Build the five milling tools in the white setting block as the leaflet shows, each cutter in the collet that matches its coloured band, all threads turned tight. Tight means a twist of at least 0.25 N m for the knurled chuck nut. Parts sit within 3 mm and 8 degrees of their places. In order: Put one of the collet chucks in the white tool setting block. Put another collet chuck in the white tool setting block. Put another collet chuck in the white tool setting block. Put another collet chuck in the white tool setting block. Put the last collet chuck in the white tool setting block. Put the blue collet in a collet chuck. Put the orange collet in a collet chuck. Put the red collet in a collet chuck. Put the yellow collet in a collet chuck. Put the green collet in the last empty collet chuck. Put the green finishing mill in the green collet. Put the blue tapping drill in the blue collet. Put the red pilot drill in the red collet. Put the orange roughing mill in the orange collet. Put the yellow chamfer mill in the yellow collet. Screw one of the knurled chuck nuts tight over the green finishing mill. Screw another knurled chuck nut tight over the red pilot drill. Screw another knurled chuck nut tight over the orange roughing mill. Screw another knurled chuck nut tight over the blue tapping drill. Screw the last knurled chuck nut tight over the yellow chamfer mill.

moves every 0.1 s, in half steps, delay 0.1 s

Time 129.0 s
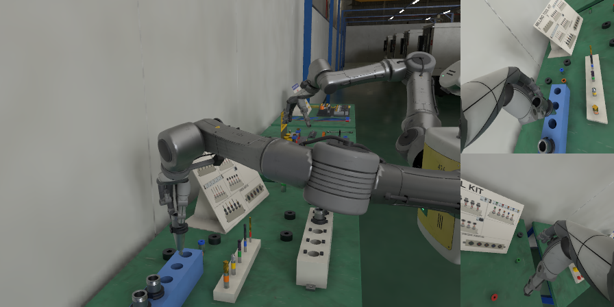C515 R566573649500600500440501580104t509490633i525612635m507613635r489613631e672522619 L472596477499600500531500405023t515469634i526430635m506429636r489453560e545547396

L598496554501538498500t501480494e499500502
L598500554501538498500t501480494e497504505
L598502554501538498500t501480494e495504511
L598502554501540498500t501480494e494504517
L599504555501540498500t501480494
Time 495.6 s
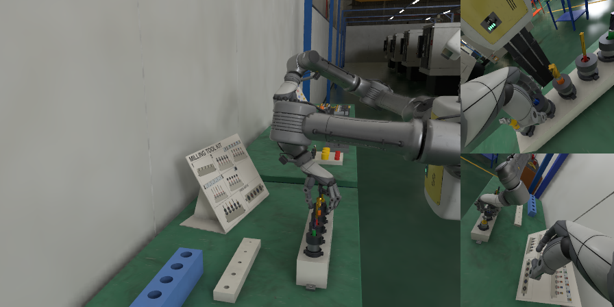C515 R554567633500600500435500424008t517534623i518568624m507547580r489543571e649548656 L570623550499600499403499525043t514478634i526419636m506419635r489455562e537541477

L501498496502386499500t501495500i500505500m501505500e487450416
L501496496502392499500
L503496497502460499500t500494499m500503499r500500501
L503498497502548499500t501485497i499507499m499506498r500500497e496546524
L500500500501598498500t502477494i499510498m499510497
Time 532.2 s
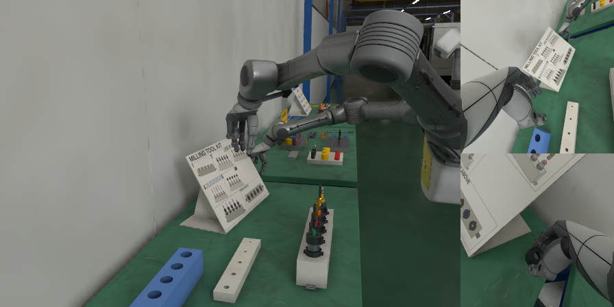C515 R531637688500600501400500490034t515526634i526576635m507575635r489545562e642563677 L510567520500600500543500410045t514480634i526419636m507419635r489457571e570501426

R586462448498460499500t501520495
R588464448499460498500t501520495r499501499
R588466448497460497500t501520495r499501499
R588466446497460497500t502520495
R585466444498460499500t502520495
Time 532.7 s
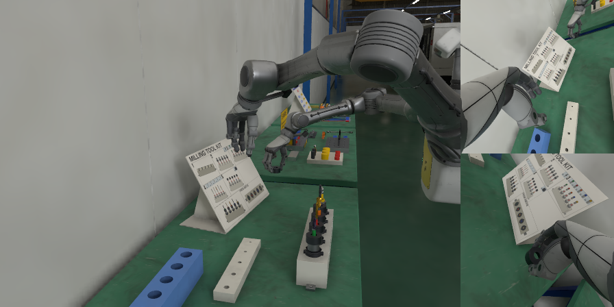C515 R553628675500600501410500456034t515526634i526576635m507575635r489546560e662555682 L510567520500600500543500410045t514480634i526419636m507419635r489457571e570500426

R582466439498460499500t502520495
R577466433499460498500t502520495e541472502
R572464428499460498500t502520495e527472501
R564462421499460498500t502520495e521476499
R557462418497460497500t502520495e513484499
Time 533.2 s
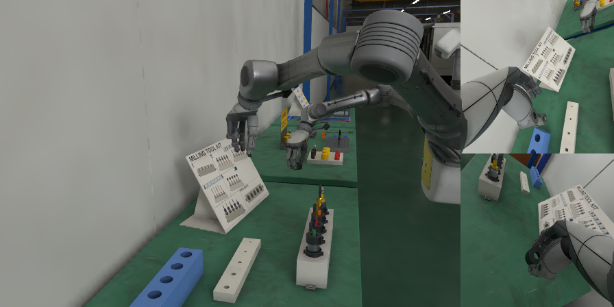C515 R573619658499600501432500427034t515526634i526576635m507575635r488546560e674547683 L510567520500600500543499410045t514480634i526419636m507419635r489457571e570501426

R549462414497460497500t502520495e502486499
R540462409498460499500t502520495
R531464405498460499500t502520495
R524464401499458498500t502520495
R514464398499460498500t502520495
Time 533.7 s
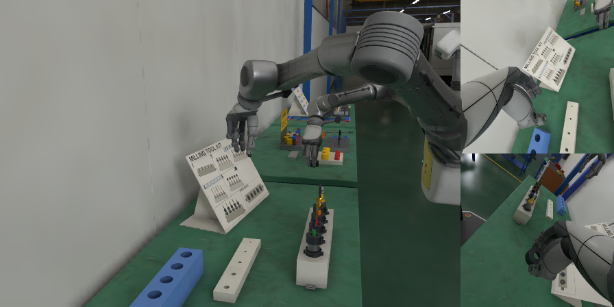C515 R583610635499600501462500408034t515526634i526576635m507575635r488546560e672545683 L510567520500600500543500410045t514480634i526419636m507419635r489457571e570501426

R506464398499460498500t502520495
R497464398498460499500t502520495
R491466399498460499500t502520495e408512487
R487468399498460499500t502520495e396506477
R484470401500460500500t502520495
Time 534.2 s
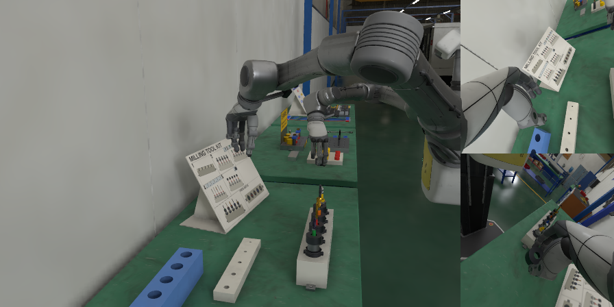C515 R583602609500600500498500400034t515526634i526576635m507575635r488546560e651547680 L509567520500600499543500410045t514480634i526419636m507419635r489457571e570500426

R485474399500462500500t502520495
R485476399498462499500t502520495
R485482399498462499500t502520495
R485490399500462500500t502520495e390512436
R485506405500462500500t502520495e396512430
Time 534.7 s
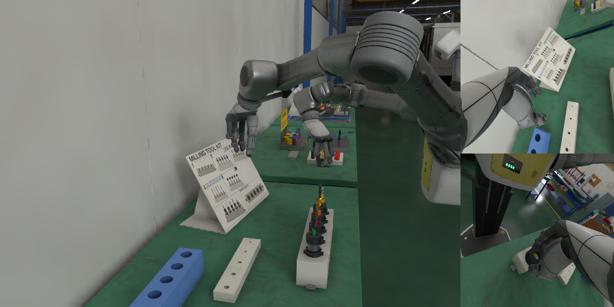C515 R578596583500600500533500406034t515526634i526576635m507575635r488546560e622550667 L509567520500600500543500410045t514480634i526419636m507419635r489457571e570500426

R487522416498464501500t502520495i498489497m500491498e412522434
R492538442498472501500t502520495
R497548470499480502500t502520495
R504548491t502521495
R504536501498496499500t502521495
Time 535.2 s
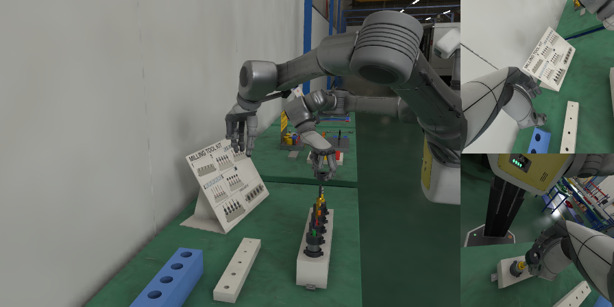C515 R575605566500600501557500418034t515526634i526576635m507575635r488546560e608557656 L509567520500600500543500410045t514480634i526419636m507419635r489457571e570500426

R503520503t502521495
Rt502520495
Rt502520495
Rt502520495
Rt502520495
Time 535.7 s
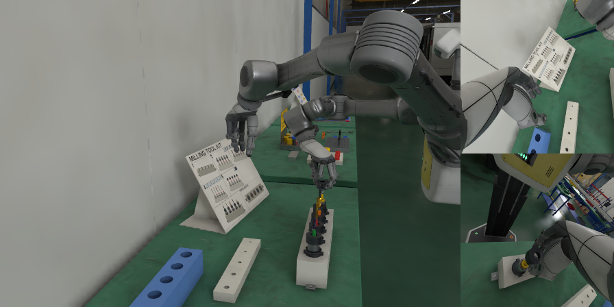C515 R575609566500600500557500418034t515526634i526576635m507575635r488546560e608559656 L509567520500600500543500410045t514480634i526419636m507419635r489457571e570500426

Rt502520495
Rt502520495
Rt502520495
R501498502t502520495
Rt502520495
Rt502520495
R503498503t503520495
Rt503520495
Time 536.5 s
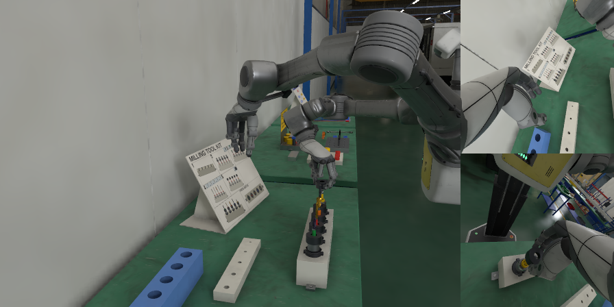C515 R575609567500600500557500418034t515526634i526576635m507575635r488546560e608559656 L509567520500600500543500410045t514480634i526419636m507419635r489457571e570500426

Rt503520495m499491497
R502500501t503520495
R500506500t503520495
R500510500t503520495
R502510501t503520495
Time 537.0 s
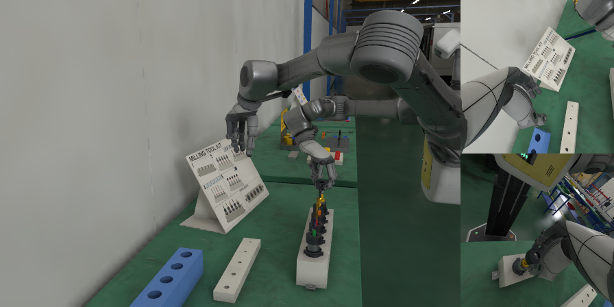C515 R575611567500600500557500418033t515526634i525576635m506575635r488546560e608560656 L509567520500600500543500410045t514480634i526419636m507419635r489457571e570500426

R504508501t502520495
R504508501t502520495
R502508501t502520495
R502510501t502520495
Rt502520495
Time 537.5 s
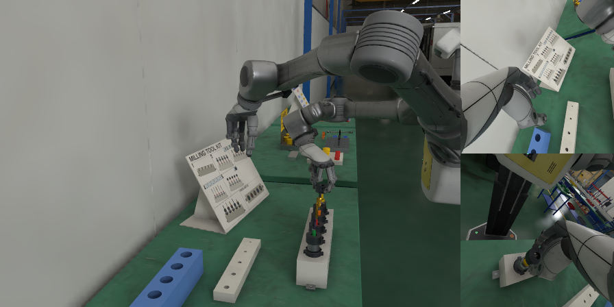C515 R575614567500600500557500418033t515526634i525576635m506575635r488546560e608562655 L509567520500600500543500410045t514480634i526419636m507419635r489457571e570500426

R504502501t502520495
Rt502520495
Rt502520495
Rt502520495
R502504501501496502500t502520495
R502516501501490502500t502520495
R502524499500482500500t502520495e486512484
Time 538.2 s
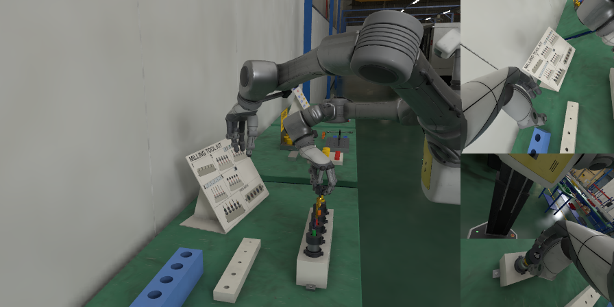C515 R575616567499600500560501420033t515526634i525576635m506575635r488546560e608563655 L509567520500600500543500410045t514480634i526419636m507419635r489457571e570500426

R502526501500472500500t502520495e481512478
R502524501500472500500t502520495
R504520501t502520495
R504514501500496500500t502520495
R504506501t502520495
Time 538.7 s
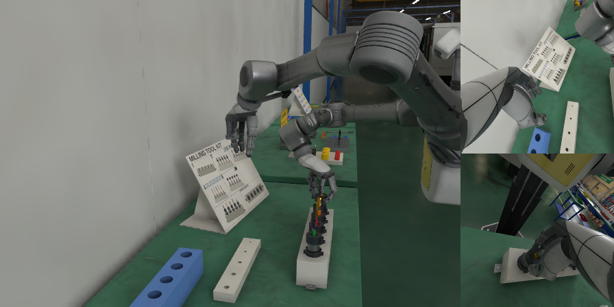C515 R575622567500600500572500431033t515526634i525576635m506575635r488546560e605567651 L509567520500600500543500410045t514480634i526419636m507419635r489457571e570501426

Rt502520495
Rt502520495
Rt502520495
R504498501500524500500t501510498i499495499m500495498
R504498501500568500500t500499500i500499500m500499500
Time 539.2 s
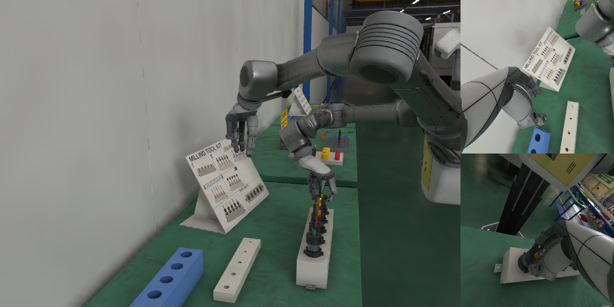C515 R575623567500600500568500426034t515526634i525576635m506575635r488546560e606567652 L509567520500600500543500410045t514480634i526419636m507419635r489457571e570501426

R503500503500566500500i500501500m500501500
R505502503498518501500
R504504501499464502500t500500499i500501500m500501500e477500477
R502504499500426500500t500499500i500501500m500501500
R501500498501422498500t500497500i500503500m500502500
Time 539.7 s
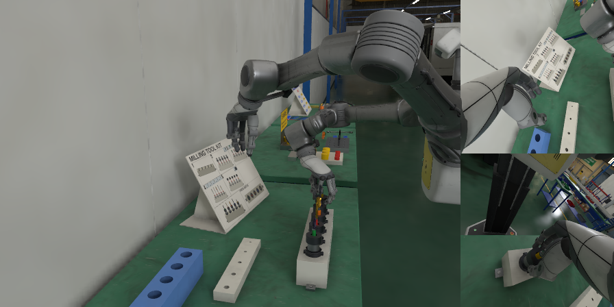C515 R575623567499600500567500426038t514523634i526578635m506578636r488546560e606567653 L509567520500600500543500410045t514480634i526419636m507419635r489457571e570500426

R502498499501442498500i500502500m500502500
R504496501500460500500
R506498502500466500500m500501500r500498505
R504498501502466501500
R502498501502466501500m501501500r500500507e476490471
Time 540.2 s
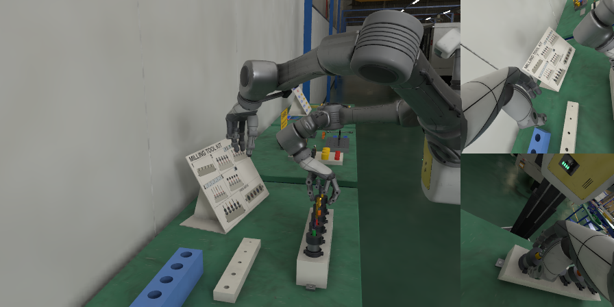C515 R575623567500600500592500460043t514521634i526580635m506580636r489545564e599567644 L510567520500600500543500410045t514480634i526419636m507419635r489457571e570500426

R500498500500468500500t500503500i500496500m501496500r501499508
R502498501500468500500t501505501i500495500m501495500
R504498501500468500500
R504498501502468501500t500504499m500498499e483486477
R504500501502466501500t501516496i499493498m499493497r500500497e480470474
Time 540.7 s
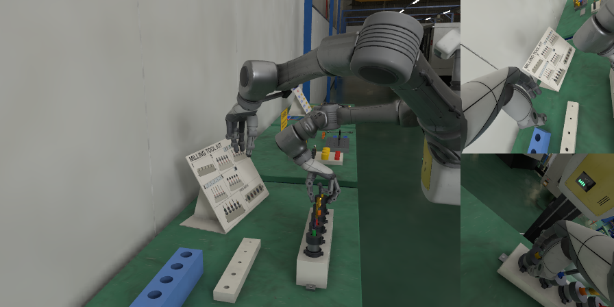C515 R575623567500600500599500489037t514523635i526576636m507576636r489544571e594565638 L509567520500600500543500410045t514480634i526419636m507419635r489457571e570501426

R502500501500466500500t502520495i499492498m499492497e481462477
R502498501500500500500t501513497i499495498m500495498r500500497e496470499
R504498501499556502500t501513498i499493499m500494499r500500497e522486537
R503498503499596502500t500512498r500500497
R503498503500612500500t500513497i499492499r500500497
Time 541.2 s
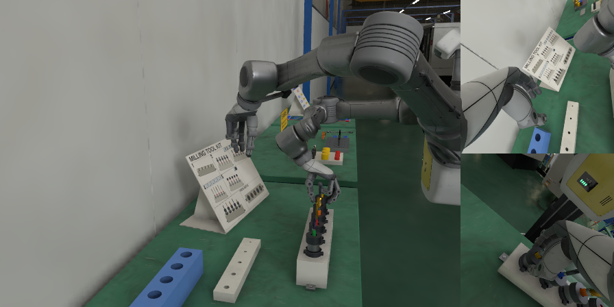C515 R575623567499600500594501466035t514525634i525576635m507576635r489544567e597559643 L509567520500600500543500410045t514480634i526419636m507419635r489457571e570500426

R503498503500614500500t500507499i500496499m500496499r500500499e566500581
R502498501498614501500t500501500i500500499m500500499r500500502
R502498501498564501500t500500499i500501500m500501500e544494546
R503498503498476499500t500500499i500501500m500501500
R502500501498412499500t500500499i500501500m500501500
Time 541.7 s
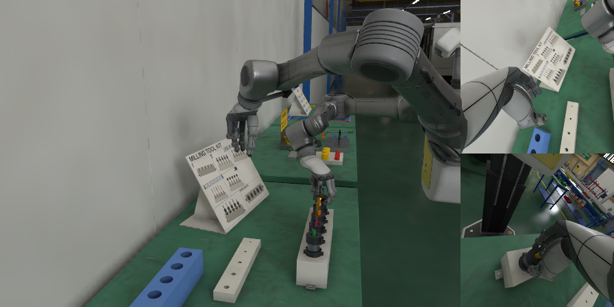C515 R575623567500600501559501419038t514524634i526578635m507578635r489544567e607558654 L510567520500600500543500410045t514480634i526419636m507419635r489457571e570500426

R499500498500504500500t500499500i500501499e500500500
Rt500498501i500502500m500501500e527494530
hold
Rt500499500m500501500
Rm500501500r500500502
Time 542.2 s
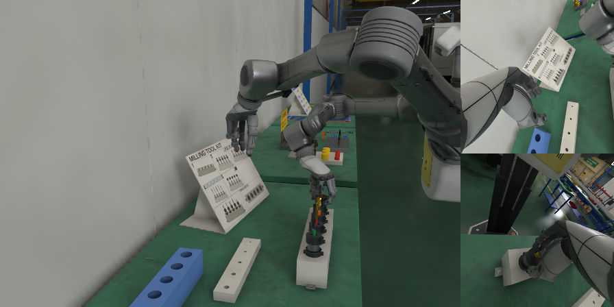C515 R575623567500600501557501418041t514522634i526579635m507579635r489544568e607558655 L510567520500600500543500410045t514480634i526419636m507419635r489457571e570499426

hold
R501498498500502500500m500501500
R503498497500504500500i500501500r500500501
R504498499500478500500r500500501
R504498501500438500500r500500502
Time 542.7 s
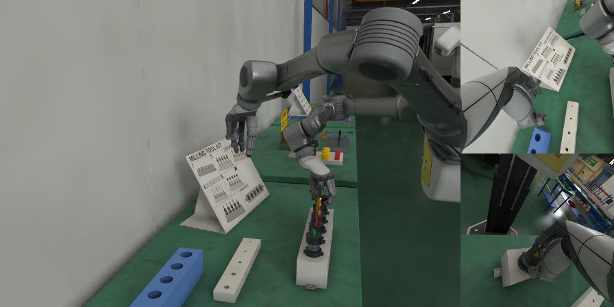C515 R575623566500600501561501421042t514522634i526580635m507580635r489544570e606559654 L510567520500600500543500410045t514480634i526419636m507419635r489457571e570499426

R502498501500412500500e444504436
R501498498500404500500m500499500
R502498499500402500500t501503500i500496500m500496500
R502496499500404500500t501504500m500495500e454492430
R504498501502462499500i500496500
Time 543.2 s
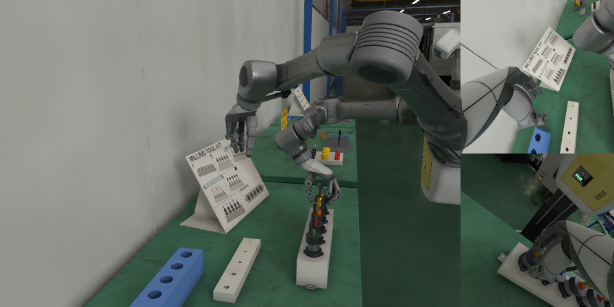C515 R575623566500600499600500493038t514524634i526578635m507577635r489544571e593559637 L509567520500600500543500410045t514480634i526419636m507419635r489457571e570500426

R504498501502546499500t500501500i499499500m500499500
R503498505502598501500t501513498i499493499m500494498r500500498
R502498507500612500500t502521495i499490498m500491497r500500497e558500579
R503498503500614500500t501509498i500496499m500496499r500500499
R504498501499610502500t500499500i500501500m500501501r500500502
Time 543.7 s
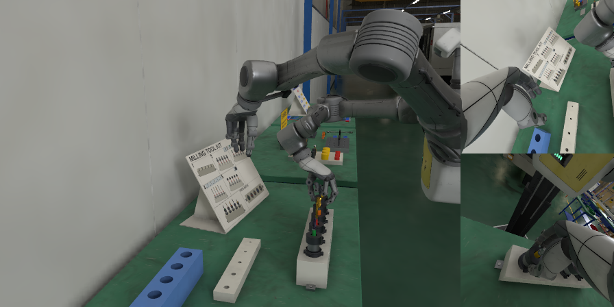C515 R574623566500600501569501428034t514525634i526577635m507575635r489544569e603559651 L509567520500600500543500410045t514480634i526419636m507419635r489457571e570500426

R506498502498548501500t500498500m500502500
R506498502496462499500t500498500i500502500m500502500e477504476
R502500499498406499500t500498500i500502500m500502500
R499498496500388500500t500500501i500499500m501500500 L499500498
R501498498500386500500t500502500i499499500m500499500e436502413
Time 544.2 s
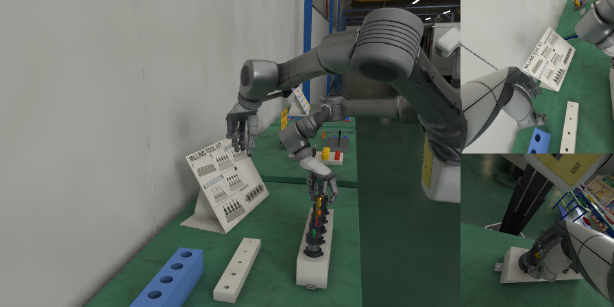C515 R575624566500600500587500451040t514522634i526579635m507578635r489544572e599560646 L509567520500600500543500410045t514480634i526419636m507419635r489457571e570500426

R504496501502388501500t501515497i499493499m500493498r500500498
R504496501502450501500t502527492i498487497m499487495r500500497
R504498501502540501500t503529491i499485496m499486495r500500497e513502520
R503498505502596501500t502525493i499487497m499488496r500500497
R503498505500610500500t502522494m500490497r500500497e555496576
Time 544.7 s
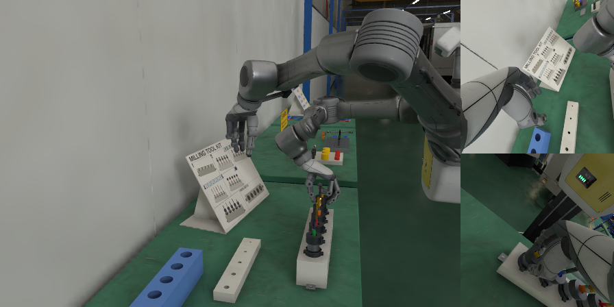C515 R575624566500600501592500462033t515527634i526577635m506574634r489544568e597560643 L509567520500600500543500410045t514480634i526419636m507419635r489457571e570499427

R503498503500614500500t501510498i499495499m500496499r500500499
R504498501500612500500t500500499i500501500m501500500r500500502
R506498502498548501500t500500499m500501500
R506498502498460501500t500500499i500502500m500501500e477504476
R502498499498404499500m500501500
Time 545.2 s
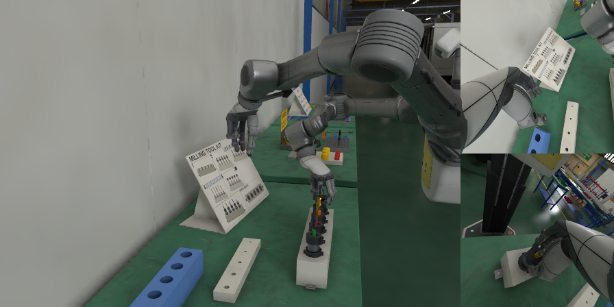C515 R575623567499600501562501421037t514524633i526578635m506577635r489544569e606559653 L510567520500600500543500410045t514480634i526419636m507419635r489457571e570500426

R499498496500388500500t500498501m500501500r500500502
R501498498500386500500i500496500e436500413
R504496501502388501500t500508500i499496500m500496499r500500501
R506496502502452501500t502522495i498489498m500489497r500500497
R504498501502540501500t503533489i498484496m500484495
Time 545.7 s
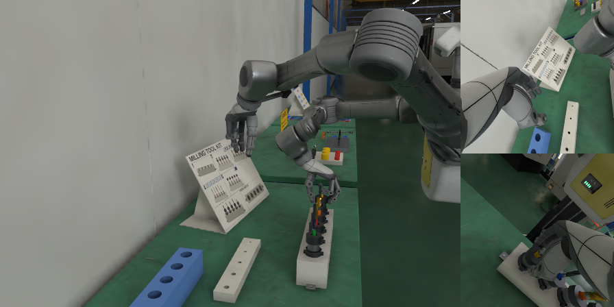C515 R575623566500600500600500494034t514526634i526577635m506575634r489544570e593559637 L509567519500600500543500410045t514480634i526419636m507419635r489457571e570499426

R503500505502594501500t502529490i498485496m500487495r500500497e542500562
R503498505500610500500t502522494i499488497m500490497r500500497
R505498503500614500500t500510498i499495499m500496499r500500499e566496581
R505498503500612500500t500499500i499500500m500501500r500500501
R506498502498548499500i500501500r500500502
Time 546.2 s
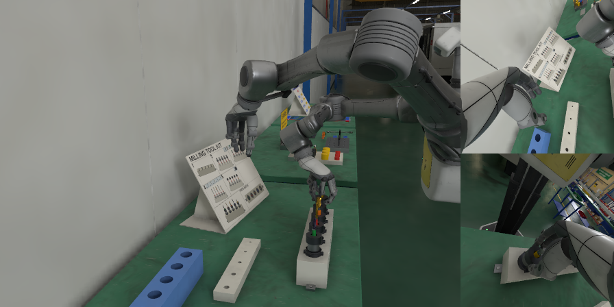C515 R574623566500600502554501416035t514525634i526577635m506575634r489544567e607558655 L509567520500600500543500410045t514480634i526419636m507419635r489457571e570499426

R506498502498460499500t500499500i500501500m500501500e475502475
R502500499498406499500i500501500m500501500r500500501
R501500498500388500500i500500501m500501500r500500503
R502498499500386500500e437498416
R504496499502388501500t501513498i499494499m500495499r500500501
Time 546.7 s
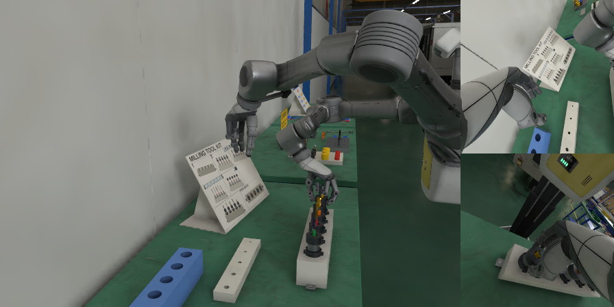C515 R575624566500600499596500470038t514524634i526579636m506577635r489544570e596559642 L509567520500600500543500410045t514480634i526419636m507419635r489457571e570500426

R504496501502452501500t502524494i499488497m500489497r500500497
R502498501502540501500t503528492i499486496m500487496
R503498503502596501500t502525493i499488497m500490497r500500497e542500562
R503498503500610500500t502521494i498489497r500500497
R503498503500612500500t501510498i499495499m500496499r500500499
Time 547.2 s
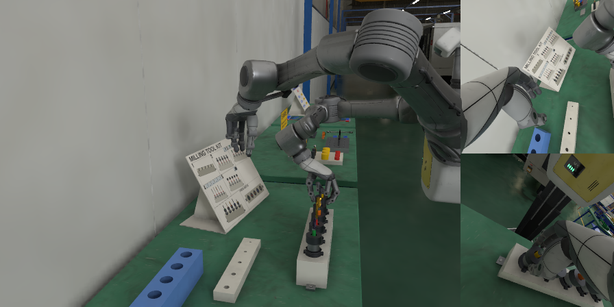C515 R575623566500600501582500443033t515526634i526577635m506575634r489544567e600559647 L509567520500600500543500410045t514480634i526419636m507419635r489457571e570499426

R504498501499610502500t500499500i500501500m500501500r500500502e571494578
R504498499498548501500
R504498499498460501500i500501500m500501500
R502500499498404499500t500500499i500501500m500501500e439506433
R501500498500388500500t500501500i499500500m500501501r500500503
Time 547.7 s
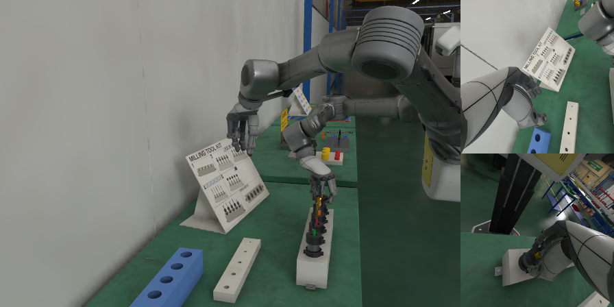C515 R575623567500600500576500435038t514523634i526578635m506577635r489544568e602559650 L510567520500600500543500410045t514480634i526419636m507419635r489457571e570499426

R501498498500386500500
R504496499502388501500t501513498i499493499m500495499r500500501e444498415
R504496501502450501500t502525493i499487497m500488496r500500497
R504498501502538501500t503531490i498484496m500486495
R503498503502594501500t502527492i498487497m500489496r500500497e542502562
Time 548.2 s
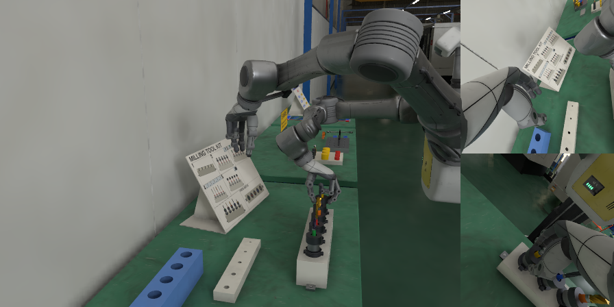C515 R575623566500600500598500480033t515527634i526577635m507576635r489544568e595559639 L509567519500600500543500410045t514480634i526419636m507419635r489457571e570499426

R503498505500610500500t502523494i498488498m500490497r500500497
R503498503500614500500t501510498i500495499m500496499r500500499e564496579
R504498501500610500500t500500499i501500500m500500501r500500502
R504498501498548499500t500499500i500501500m500501500
R506498502498460501500e477506476
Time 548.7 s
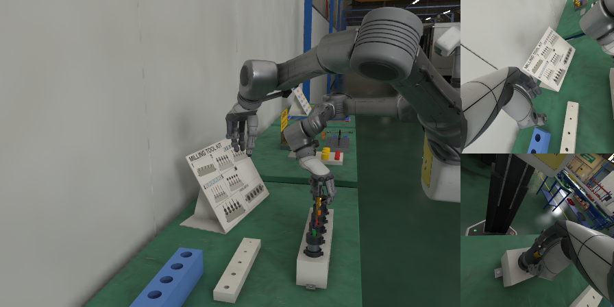C515 R575623567500600501550501414036t514524634i526578635m507577635r489544568e608558656 L510567520500600500543500410045t514480634i526419636m507419635r489457571e570499426

R502498499498404501500t500501500i500501500m500501499
R501498496500388500500t500499500i500499500m500501500r500500503e431502416
R502498499502386501500t500501500
R504498499502388501500t501512498i499494499m500495499r500500501
R504496501502450501500t502522495i498488498m500489497r500500497e474500458
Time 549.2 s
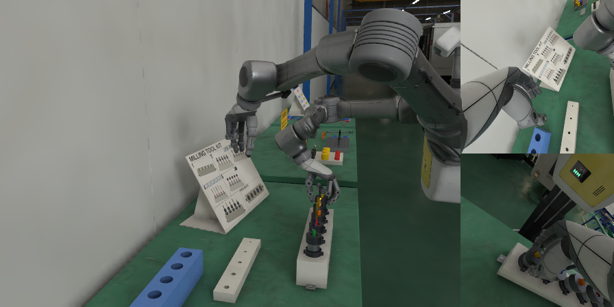C515 R575623566500600499599500489037t514525634i526578635m507578635r489544571e594559638 L509567520500600500543500410045t514480634i526419636m507419635r489457571e570499426

R503498503502538499500t503529491i498485496m500486495
R503498505502594501500t502526492i498487497m500489496r500500497e542500562
R503498505500612500500t502522494i499488497m500491497r500500497e555494576
R505498503500614500500t501510498i499495499m500496499r500500499
R505498503500610500500t500499500i500501500m500500501r500500502
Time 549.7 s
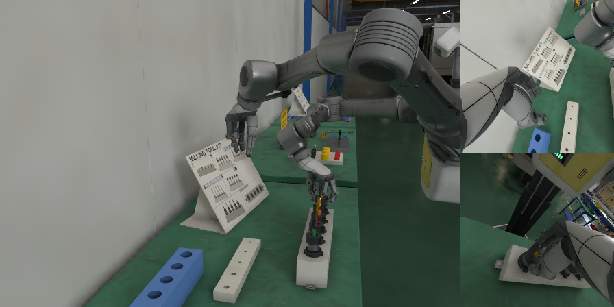C515 R574623566500600501569501428033t515526634i526577635m507575634r489544566e603558651 L509567520500600500543500410045t514480634i526419636m507419635r489457571e570500426

R506498502498548501500m500501500
R506498502498460501500i500501500m500501500e477504476
R502500499498404499500t500500499i500501500m500501499
R499498496500388500500t500501500i499500500m500501500r500500502
R501498498500386500500e436502413
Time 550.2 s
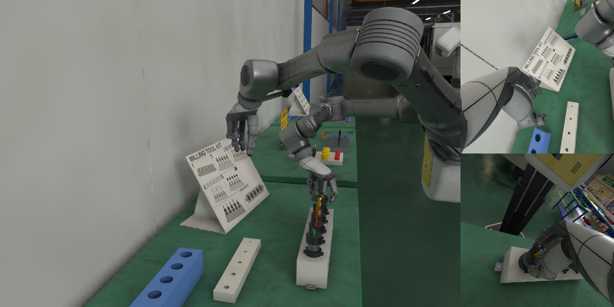C515 R575623566500600500587500451038t514524634i526579635m507578635r489544569e599559646 L509567520500600500543500410045t514480634i526419636m507419635r489457571e570500426

R504498499502386501500t501513498i499494499m500495499r500500501
R506496502502418501500t502524494i499487498m500489497r500500497
R504498501502462501500t503532489i499483496m500485495
Rt503529491i499486497m500488496r500500497
Rt502526492m500489497r500500497
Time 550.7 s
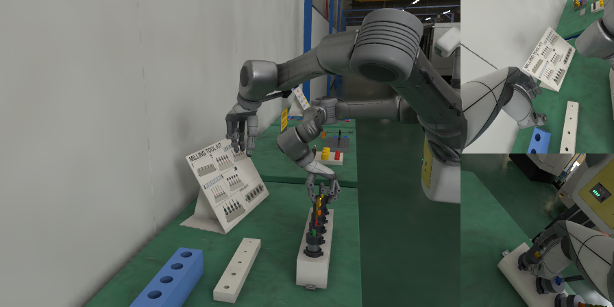C515 R575623566500600500600500507033t515527634i526577635m507576634r489544568e592559634 L509567520500600500543500410045t514480634i526419636m507419635r489457571e570500426

R503498503502502501500t502521494i498489497m500491497r500500497
R503498503502532501500t501517496i498491498m500493498r500500497e510498517
R503498503500576500500t501514497i499493499m500494499r500501497
R503498503499604502500t501512498i499494499m500495499r500501497e547502572
R503498503499614502500t501510498i499495499m500496499
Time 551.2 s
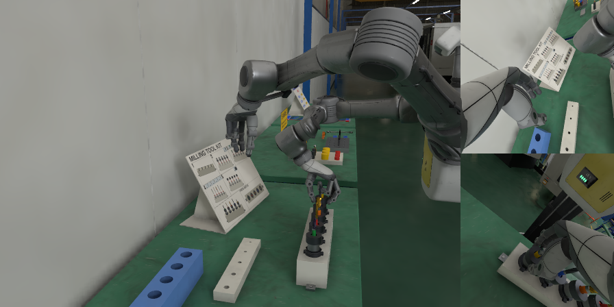C515 R575623566500600501592501462034t515526634i526577635m507576635r489545563e597559643 L509567520500600500543500410045t514480634i526419636m507419635r489457571e570499426

R504498501498614499500t500505499i499498499m500498499r500499500e566496581
R504498501498610499500t500501500i500501500m500500499r500499502
R504498501498548501500t500501500m500501500
R504498499498460501500t500500499i500501500m500501500
R501500498498406499500t500500499i500501500m500501500e439506433
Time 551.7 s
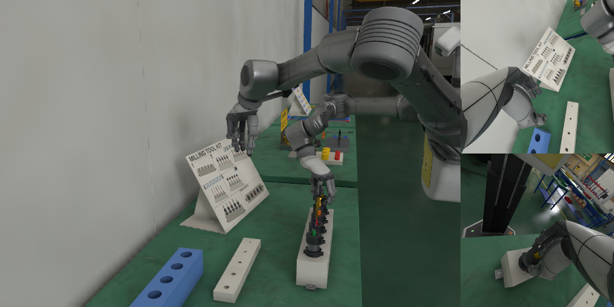C515 R575623567499600501562501421038t514524634i526578635m507578635r489544564e606558653 L510567520500600500543500410045t514480634i526419636m507419635r489457571e570499426

R499500496501388498500t500501500i500499500m500501501r500500505
R501498498500386500500t500501500r500500507
R504496499500388500500t501512498i499493499m500494499r500500505e446496420
R506496502502450501500t502525493i498487497m499488496r500501499
R503498503502540501500t503529491i498484496m499486495r500500497
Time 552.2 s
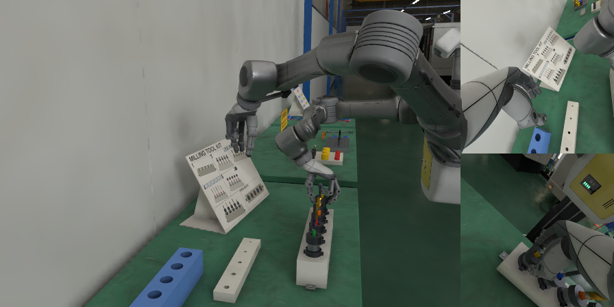C515 R575623566500600500600500494034t515527634i526578635m507576635r489544570e593558636 L509567519500600500543500410045t514480634i526419636m507419635r489457571e570500426

R503498505502596501500t502526492i498487497m500490496r500500497
R503496505500612500500t502522494m500491497r500500497e557498577
R503498503500612500500t501510498i499495499m500496499r500501500
R506498502500610500500t500499500i501500500m499500500r500500502
R506496500498548499500i500501500m500501500r500500502
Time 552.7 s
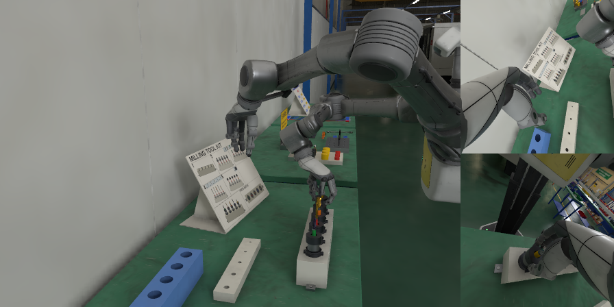C515 R574623566500600502554501416035t514526634i526578635m506575635r489544567e607558655 L509567520500600500543500410045t514480634i526419636m507419635r489457571e570500426

R504498501498460501500e477506476
R501500498498404501500t500501500i500502500m500501500
R501498496500388500500t500500501i500500501m501501500r500499504e432502418
R502498499502386501500i500496500
R504498501502388501500t501509498m501497499r500500502
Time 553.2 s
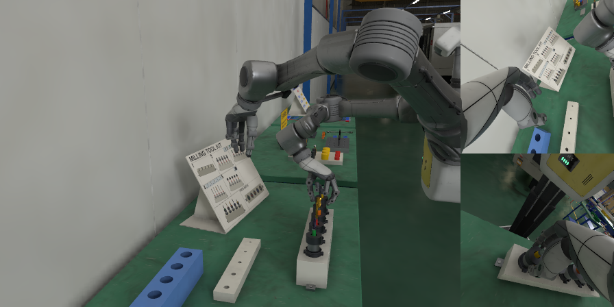C515 R575623566499600499596500470038t514524635i526579636m507578635r490543571e596559641 L509567520500600500543500410045t514480634i526419636m507419635r489457571e570500426

R504498501502452499500t502519495i499491498m500492498r500500497e474500458
R503498503502540499500t502523493i499489497m499489497
R503498505502594501500t501519495i499491498m499491498r500500497e542500562
R505498505499610502500t501515496i499492498m500493498r500500497
R505498503499614502500t500507499i499497500m500497500r500500499e566494581
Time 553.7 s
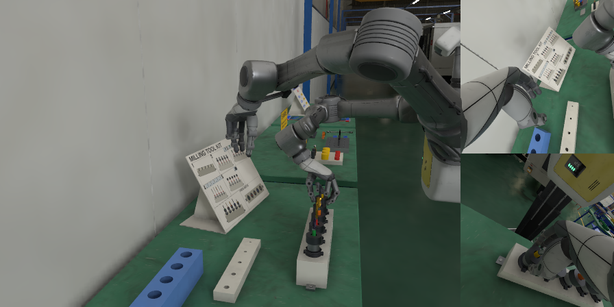C515 R574624566500600501583501444033t515527634i526577635m506576634r490544567e600559647 L509567520500600500543500410045t514480634i526419636m507419635r489457571e570499426

R506498502500612500500t500500499i500501500m501500500r500500502
R504496501498548499500t500500499m500501500
R504498501498460499500t500500499i500501500m500502500e474504473
R502500499498404499500t500501500i500502500
R501498496500388500500t500499501i500499500r500500502
